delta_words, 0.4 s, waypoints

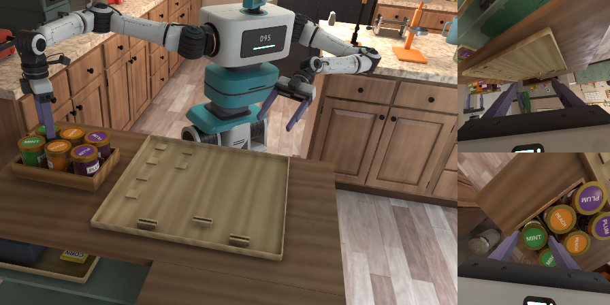R -503 629 1046, 0 100 0, 56 0 -83, 80. L 192 590 1113, -50 47 -73, 83 0 -56, 95. Base. Camera 1636, 4 54 84, 100 -8 0

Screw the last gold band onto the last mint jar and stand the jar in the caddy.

R up 16 tipaway 0 close 1 L right 0 B500500500
